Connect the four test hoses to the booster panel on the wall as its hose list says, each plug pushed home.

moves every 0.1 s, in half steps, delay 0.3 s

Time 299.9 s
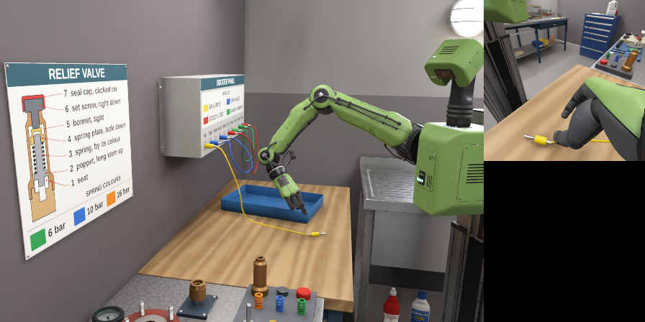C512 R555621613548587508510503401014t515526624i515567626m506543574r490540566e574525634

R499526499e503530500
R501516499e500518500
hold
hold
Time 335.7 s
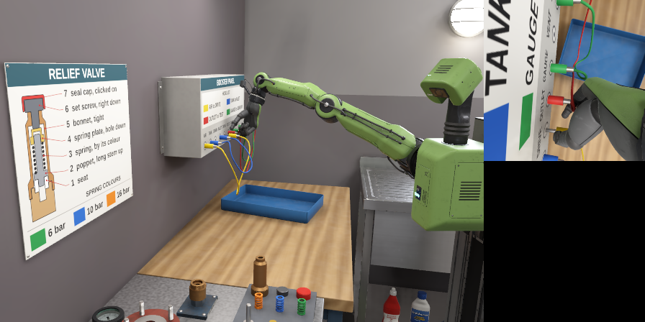C512 R494558660434551445526584547015t515526624i515568625m506544574r490540566e580533635

R513490528499496510500t501511498i502490498m500500498r500500498
R520484541497492519500t501519495i503481495m500500497r500500497
R527480551496490526500t502523492i504475491m500500497r500500497
R528480546496488531500t499491502i500500501m500500502r500500502
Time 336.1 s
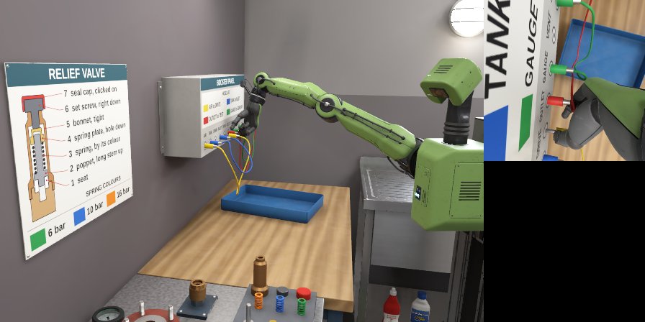C512 R495558660434550444525585547012t515528624i515567625m506544574r490540566e580533635

R526478534496486534500m500500502
R522484514496486534500t498481505m500500502
R513502482498488530500t500494501i502491498
R500518452497490521500t500499500i502492498
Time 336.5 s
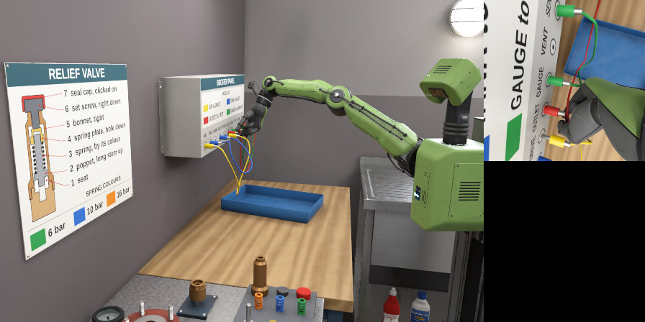C512 R499557666431536437507589544004t516538622i514571627m506544573r490540565e591527643

R491526441499492513500i501494499
R489528440499494504500i500494499
R490522433
R490516427i498501501
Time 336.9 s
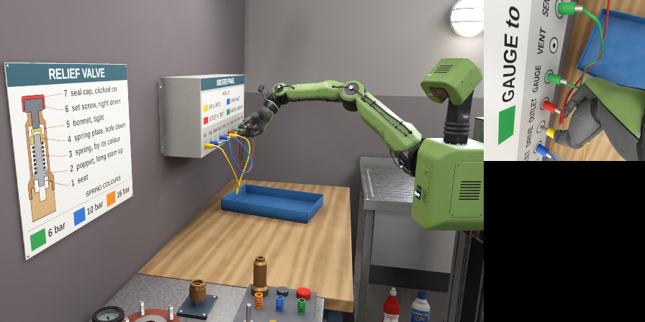C512 R501557665430521432487590542012t515528624i517566625m507544574r490540566e604523650

Ri499503501
R508498491
R510500519i499502500
R504506522i500501500
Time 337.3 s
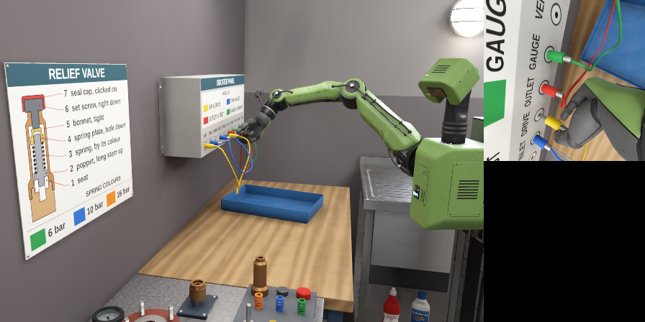C512 R498561654432521430485590541010t515528624i516562625m507544574r490540566e605520649

hold
hold
hold
R501500499
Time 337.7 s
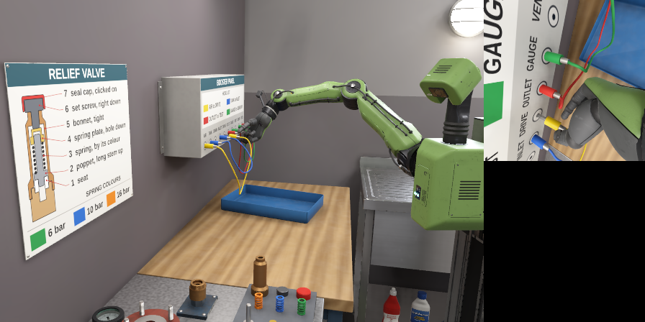C512 R499561656431520430485590541011t515528624i515565625m507544574r490540566e605521650

hold
R498502493t500505500i500496500
R498502485
R498502485i500495500
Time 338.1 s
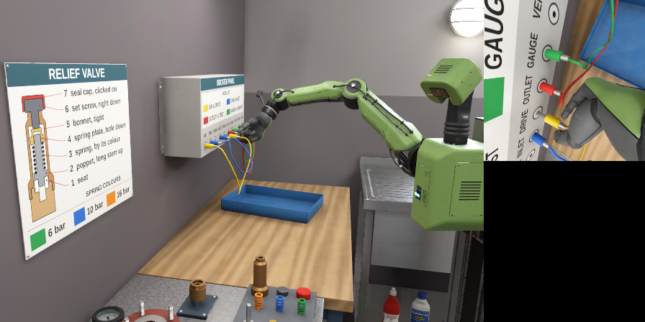C512 R500561655432520430485590541012t515528624i515565625m507544574r490540566e605521650

Rt500504500i500497500
R500500497i500501500
Rt500504500
Rt500504500
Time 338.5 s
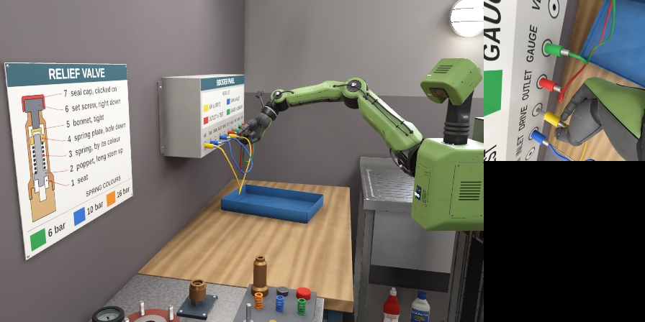C512 R499561653432520430485590541005t515533624i515561626m507544574r490540566e605520650

Rt500504500
Rt500504500
Rt500502499i501495499
Rt500506497i501490497m500500497r500500497
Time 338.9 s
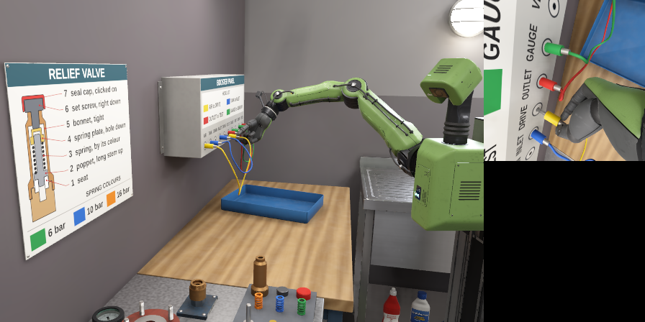C512 R499561653432520430485590541001t515537624i515563626m507544574r490540566e605520650

hold
Rt500507498m500500497r500500497
Rt500506499i501494499m500500497r500500497
Rt500507498i501493498m500500497r500500497
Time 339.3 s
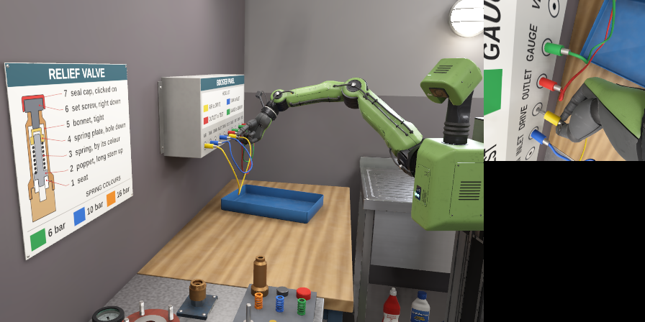C512 R499561653432520430485590541000t515538624i516561625m507544572r490540564e605520650

Rt500508497i501491497m500500497r500500497
R496498504501500501500t501510497i502490497m500500497r500501497
R492496509504500501500t501511496i502489496m500500497r500501497
R491496510506500500500t501513496i502488496m500500497
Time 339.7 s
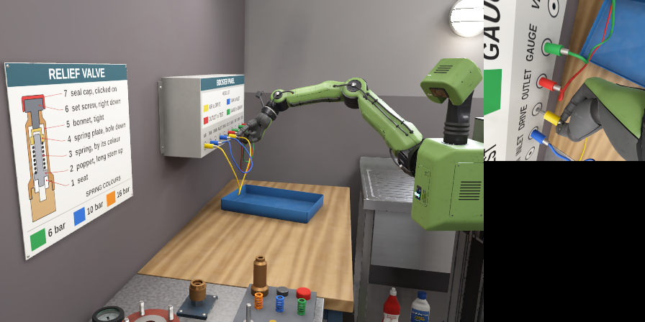C512 R499561653432520430485590541000t516539624i516560625m507544569r490540561e605520650

R486496507506502500500m500500497r500501498
R483498504506502500500
R482500503506500500500t501512495i502487496m500501498r500501499
R483500504506500500500
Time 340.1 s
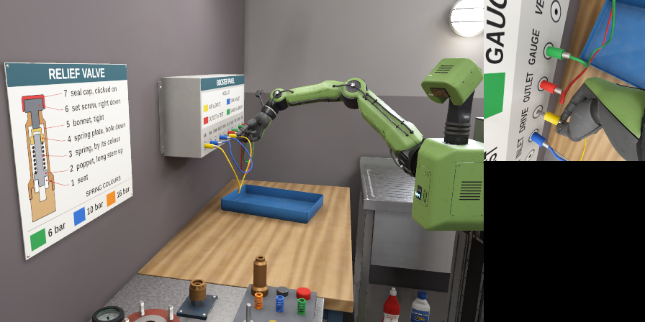C512 R499561654432523430485589543000t516540624i516559625m507544565r490541557e604520649

R485500505506500500500
hold
hold
R486502504503502503500
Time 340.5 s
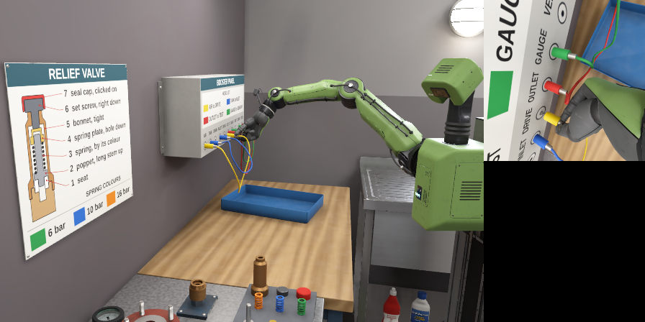C512 R497561654432526431487588546000t516538624i516558625m507545563r490542556e601520647

hold
hold
R485500505t502523491i504481492m500500501
R482500508504502501500t503530486i505475487r500501500
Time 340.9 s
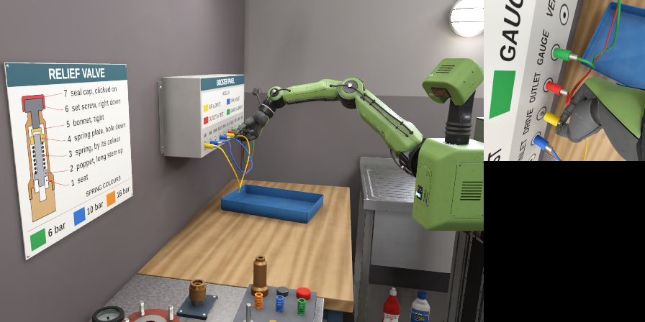C512 R497561654432527432487587548000t516537624i516557625m507545563r490542556e600520646

R478500510507502501500i505474487
R472500510509502502500t502531485i503475487m500500499
R474502512507500501500
R478500510507500501500
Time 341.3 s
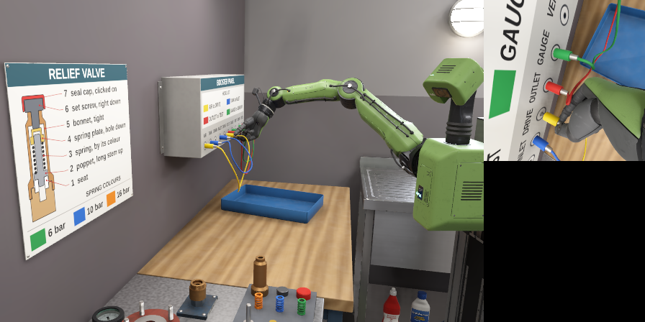C512 R497561655432529432488586549000t516537624i517556624m507545563r490543556e599520646

R475500510507502501500
R472502510509502502500
R470502513509502502500
R485512505499500499500
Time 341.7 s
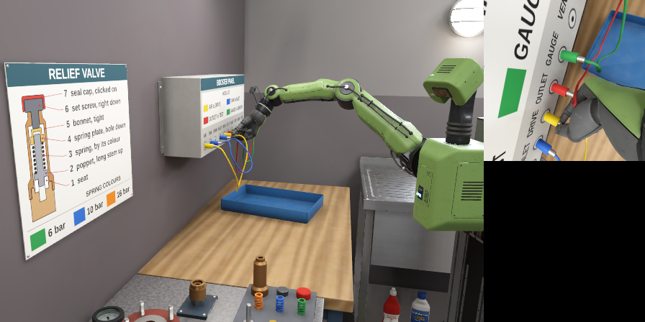C512 R494561655433533433489584553000t516537624i516556624m507545562r490543556e596521643

hold
R479516508501498499500
hold
R479512506
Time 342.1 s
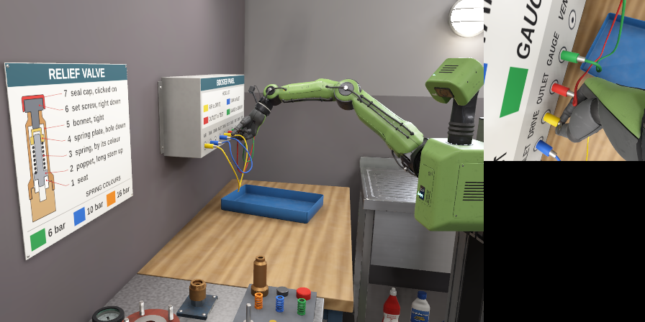C512 R494561655433534434491584553000t516537625i516555624m507545562r490543556e594522642

hold
hold
hold
R497514500492500503500t503532485i504479489
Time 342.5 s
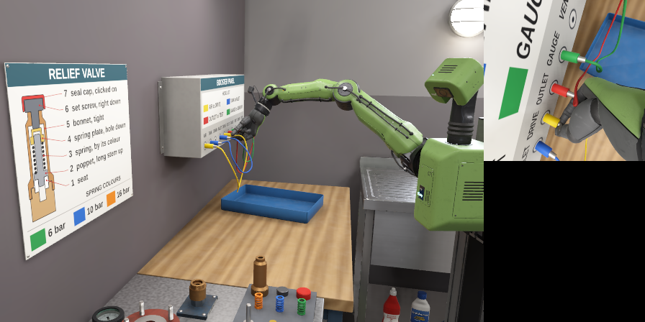C512 R494561655433536434492584554000t515535625i517554623m507545562r490543556e593522642

R510514495485500505500t502522491i502487494m500500502r500499502
R511514494486498504500t500504497i500502500m499499504r500497506
Rt499492499i499513502m499499510r500499507
R507508495t497492500i498515503m500499506r500499506
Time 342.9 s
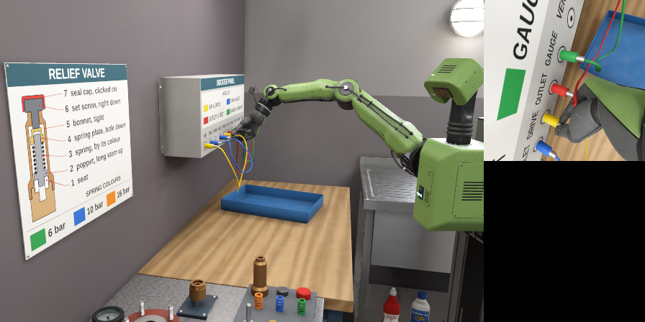C512 R494561655432532434491586551000t516536625i517554623m507545562r490543556e595521643

R503502503t497492500m500500503r500499505
R499498513503498500500t499496501i499504501m500500502r500499503
R497496521504500498500t500499500
R496496520507500498500t501501500i500499500m500500502
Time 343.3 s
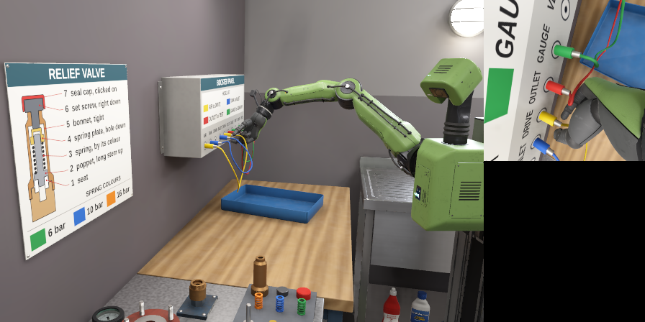C512 R495563654433529432489587547012t515528624i515566625m506544571r490541564e599520645

R495496517507500498500m500500502
R498496511t500501500
R499498504
hold
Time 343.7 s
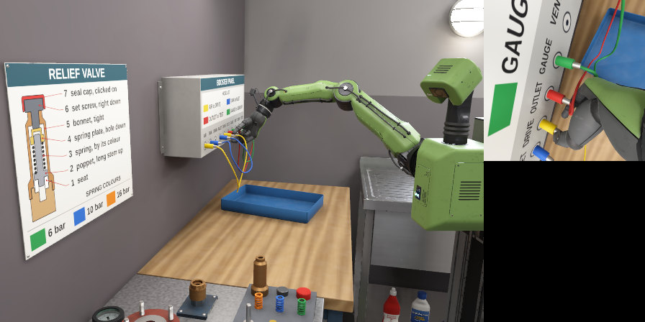C512 R495562658433531433490586550015t515526624i515568626m506544573r490540566e597522645

R500500497
hold
hold
hold
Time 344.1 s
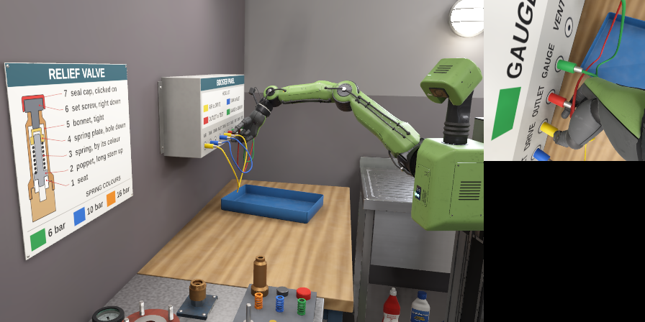C512 R495562659433532433490585551014t515526624i515567626m506543574r490540566e596522645

hold
hold
hold
hold
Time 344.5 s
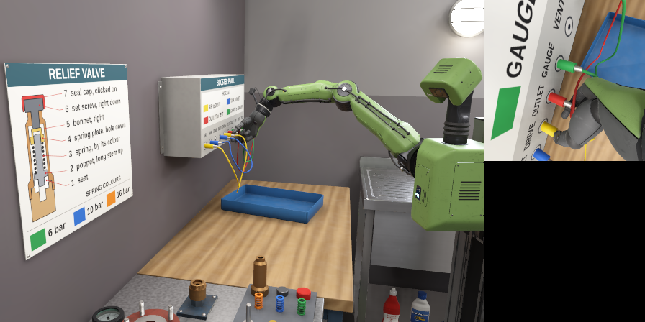C512 R495562659433532433490585551014t515526624i515567626m506543574r490540566e596522645

hold
R514500505497496497500t500494500i500506500
R532500509493492496500t500485500i500515500
R550498510487486494500t500485500i500515500
R564500506484482491500
R572498500481478488500i500504500
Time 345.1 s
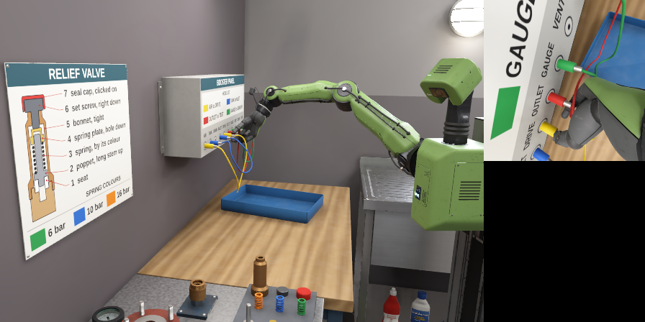C512 R495562659434532432490586551016t515525624i515568626m506543574r490540566e597523645

R576498495479476487500t500499500i500501500
R576494492479476484500
R576492492479476484500
R572488491481478486500
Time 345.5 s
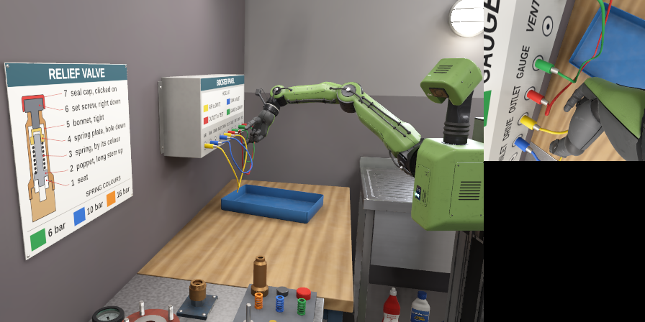C512 R508562660444528422490591540038t515511624i515583626m506544574r490540566e603524651

R568488493482480484500
R556486494485482487500
R545488494488486489500
R525492496
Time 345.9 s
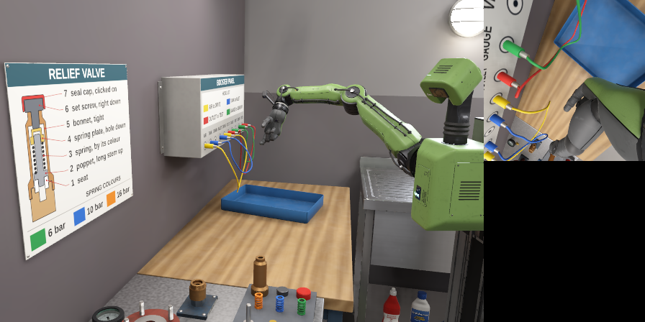C512 R523560658460520410495597524038t515510624i515583626m506544574r490540566e607527655

R510498498497496497500
hold
hold
hold
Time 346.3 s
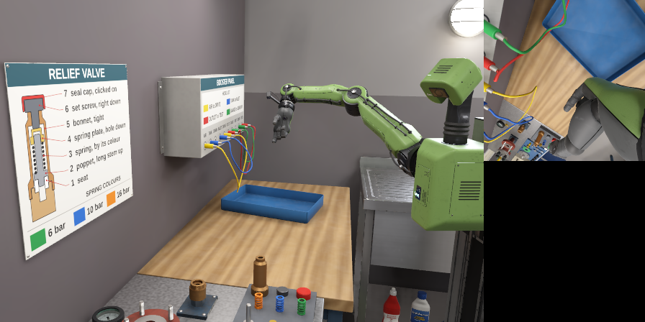C512 R533557658470515406500599516038t515510624i515583626m506544574r490540566e609528657

hold
hold
hold
hold
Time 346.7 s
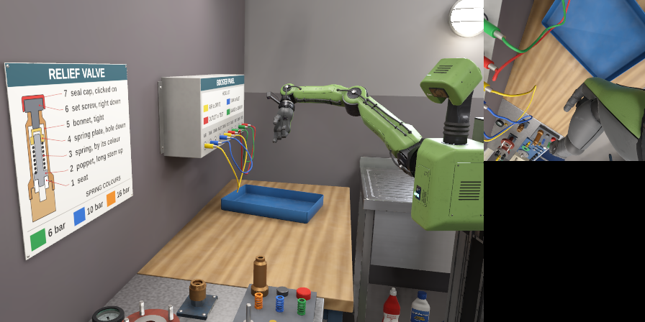C512 R533557657471515405500599515038t515510624i515583626m506544574r490540566e609528657

hold
hold
hold
hold
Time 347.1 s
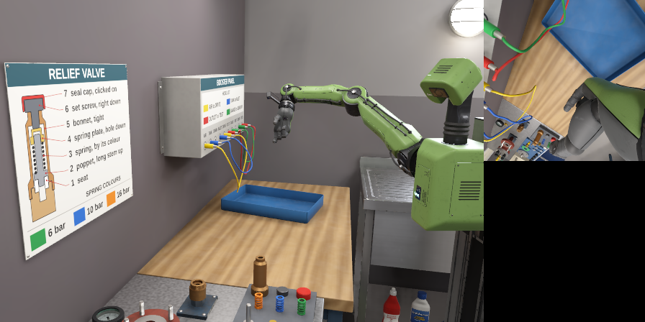C512 R533557657471515405500599515038t515510624i515583626m506544574r490540566e609528657

hold
hold
hold
hold
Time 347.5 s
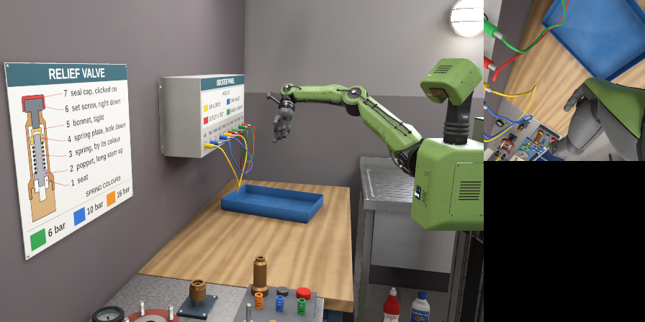C512 R533557657471515405500599515038t515510624i515583626m506544574r490540566e609528657

hold
